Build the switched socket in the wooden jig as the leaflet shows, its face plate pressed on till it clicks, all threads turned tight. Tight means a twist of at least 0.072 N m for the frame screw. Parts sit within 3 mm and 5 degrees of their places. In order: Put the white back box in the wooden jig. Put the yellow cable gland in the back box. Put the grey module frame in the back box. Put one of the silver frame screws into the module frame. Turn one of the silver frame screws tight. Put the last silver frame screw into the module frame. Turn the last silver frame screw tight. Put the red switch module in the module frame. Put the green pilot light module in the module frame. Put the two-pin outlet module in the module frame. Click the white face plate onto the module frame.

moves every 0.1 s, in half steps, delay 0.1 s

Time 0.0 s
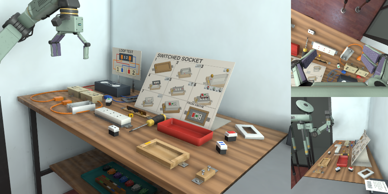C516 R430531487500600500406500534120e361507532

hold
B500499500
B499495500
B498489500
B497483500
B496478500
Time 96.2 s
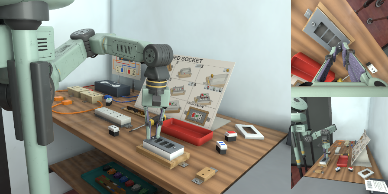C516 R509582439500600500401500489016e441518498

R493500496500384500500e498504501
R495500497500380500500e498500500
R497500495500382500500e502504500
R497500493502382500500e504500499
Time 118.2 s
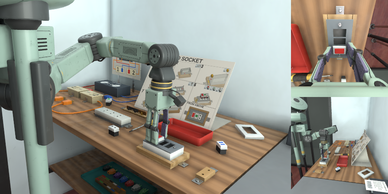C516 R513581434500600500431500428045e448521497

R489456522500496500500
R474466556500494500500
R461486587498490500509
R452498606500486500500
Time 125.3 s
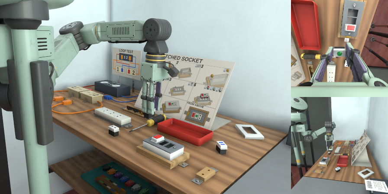C516 R511564445499600500436500423035e438513497

R548520400499512498500e597498472
R536536424499510498500e586536483
R520548458e556550497
R508550485
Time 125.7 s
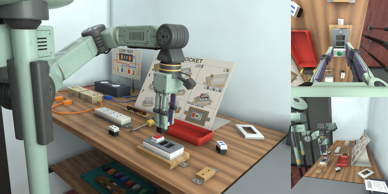C516 R519570428500600500431500428035e456517493

R500532498
hold
hold
hold
hold
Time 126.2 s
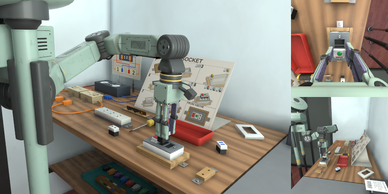C516 R519574428500600500431500428035e457519494

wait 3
R500502502502500500500
R500506502
R500508500
R500508500
R500510500
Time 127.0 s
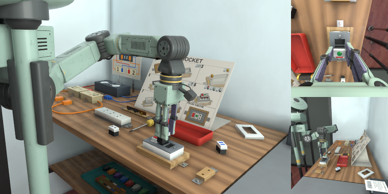C516 R519575428500600501431500428035e457519493

R500510500
R502512500
R500514500
R500512500
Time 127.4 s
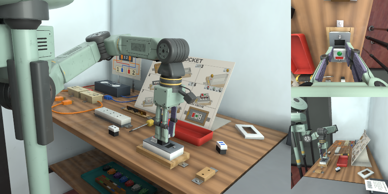C516 R519578428500600501431501428035e457520494

R500512500
R500512500
R500510500
R500508500
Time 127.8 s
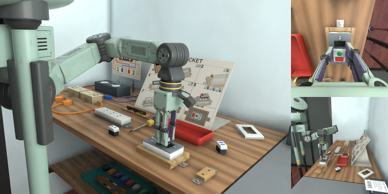C516 R519580428500600500431500428035e457521494

hold
hold
R500502500500500502510
hold
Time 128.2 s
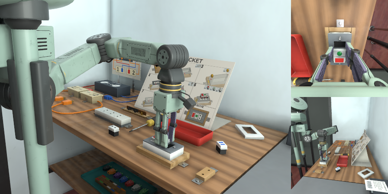C516 R519581428500600501431501428035e457522494

hold
hold
R500492502
R497470505500498498500
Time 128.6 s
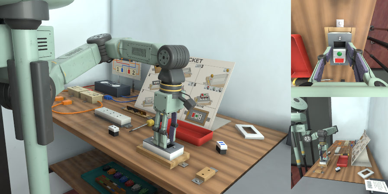C516 R519581428499600501431500428045e458522494

R484456515500488498500
R456468537500462500500
R433486558500440500509
R425496566500426500500
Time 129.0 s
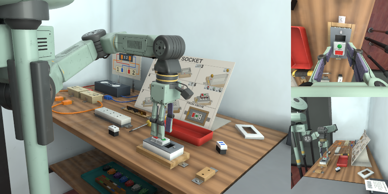C516 R514575432500600501441501419045e451518495

R423500566498418501500
R425500564500416502500e383488509
R427500565500416502500e383492501
R427500565500416500500e387518502
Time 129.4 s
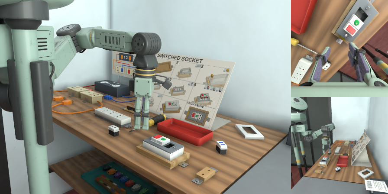C516 R498574446500600500494500400054e425515499

R425502564500418500500e388526496
R430508562501428502500e396514486
R438514555501440502500
R453522540500458502500
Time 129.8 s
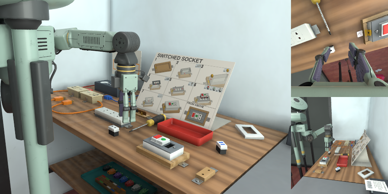C516 R483575459501600500551499414054e401518498

R471524526500474502500
R487514511
R498504501
hold
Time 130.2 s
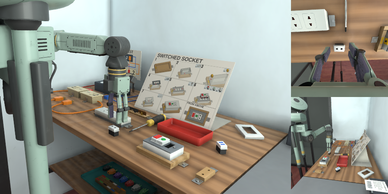C516 R476579465500600500568500427054e390519495

hold
hold
hold
hold
R500518500
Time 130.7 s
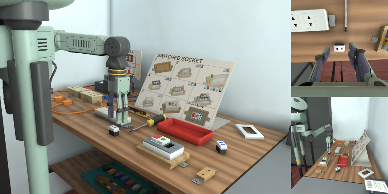C516 R476579465500600500568500427054e391519495

R502534500
R502536500
R500530500
R500516500
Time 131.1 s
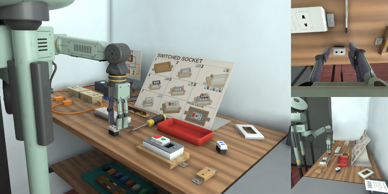C516 R476585465500600500568500427054e391521496

hold
R500500500
R498500500500500498477
hold
R500500500
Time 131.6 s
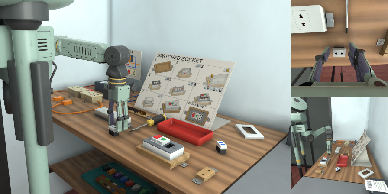C516 R476586465500600500568500427054e391522496

hold
hold
hold
hold
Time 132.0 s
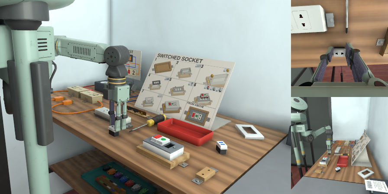C516 R476586465501600500568500427036e391522496

R500500500500500500494
hold
hold
hold
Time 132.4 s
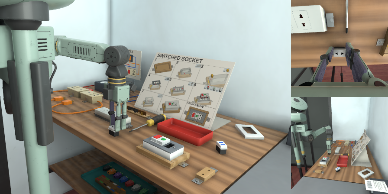C516 R476586465501600500568500427035e391522496

hold
R500474500500506500500
R505444497500516500500
R518420486500532500500
R534416471500548502500
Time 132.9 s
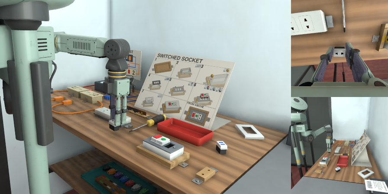C516 R477576464501600500559499419035e392519496

R557428452500562502500
R575446434500574500500
R586468422500580500500e644492518
R589486418500580500500e650502509
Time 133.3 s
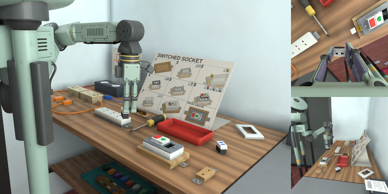C516 R489565454500600500519500402035e408515498

R591496419500578500500
R591500419499578498500
R591502421499574498500
R588506422499568498500
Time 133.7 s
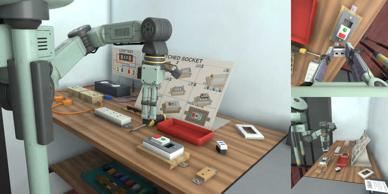C516 R509564436499600500462500408035e440515498

R573522435499554498500
R555540451500540498500
R529548474500522498500
R511546490
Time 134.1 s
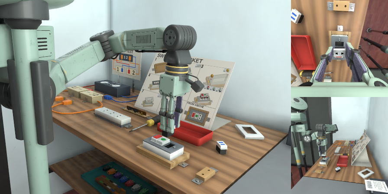C516 R522569424499600501432500427035e462519491

R500528500
R500510502
hold
hold
hold
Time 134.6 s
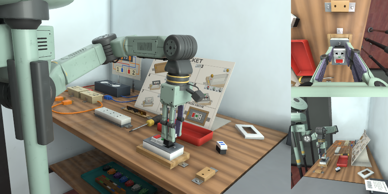C516 R523574424500600500431500428035e464521491

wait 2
R500502500
R500504502
R500506502498500500500
R500506500
R500508500
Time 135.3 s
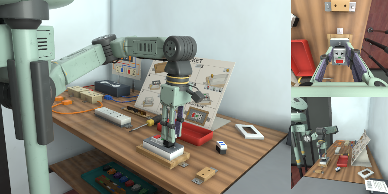C516 R523575424500600500431500428035e463522491

R500510500
R500512500
R500512500
R500512500
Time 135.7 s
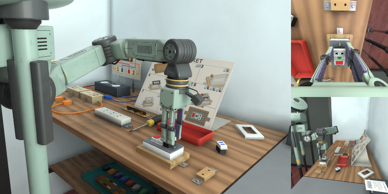C516 R523577424500600500431500428035e463523492

R500512500
R500512500
R500512500
R500510500
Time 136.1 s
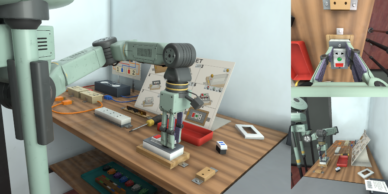C516 R523580424500600499431500428035e463524492

R500508500
hold
hold
R500500500
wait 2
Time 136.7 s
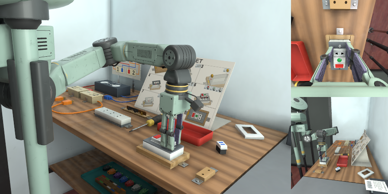C516 R523581424500600500431500428035e463525492

hold
R500500500500500500510
hold
R500502500
hold
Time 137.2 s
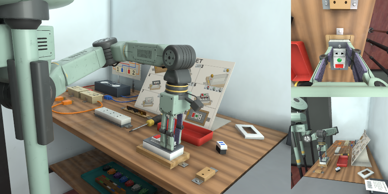C516 R523581424500600500431500428042e463525492

R500496500
R500478500
R500458500
R500448500
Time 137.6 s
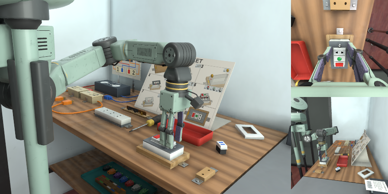C516 R523578424500600500431500428045e463524492

R500452500
R500470500
hold
hold
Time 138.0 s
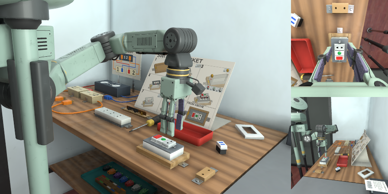C516 R523570424500600500431500428045e463519491

hold
B502497500
B508490500
B516481500
B522473500
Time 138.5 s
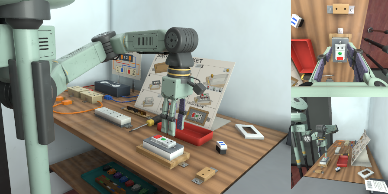C516 R524570424501600500431500428045e465519491

B525470500
B522474500
B515482500
B506492500
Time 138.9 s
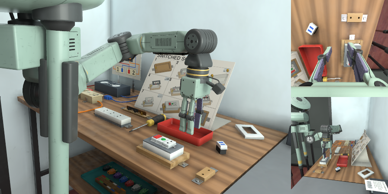C516 R540570430500600500431500428045e481519497

hold
hold
hold
hold
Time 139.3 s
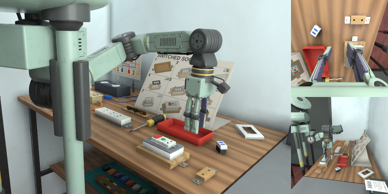C516 R541570430500600500431500428045e481519497

hold
hold
R521500517500504500540
R545500535500510500540
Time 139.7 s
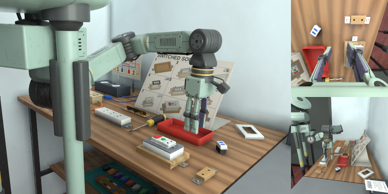C516 R541570430500600500430500428045e481519497

R566500553500518500540
R579500564500526500540
R590500573500532498500
R595500576500536498500
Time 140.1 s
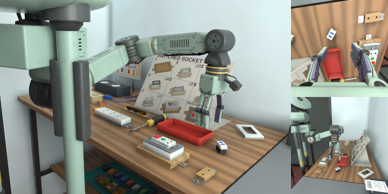C516 R559570444500600499418499442077e486523496

R597500578502538499500
R597500576502540499500
R597502576503540497500
R597504576501540496500
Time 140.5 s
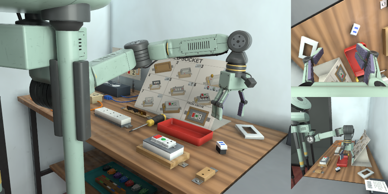C516 R579570461499600499405499468092e496526489

R595510576500538498500
R592516573503536497500
R583526567503530497500
R569534555503524497500
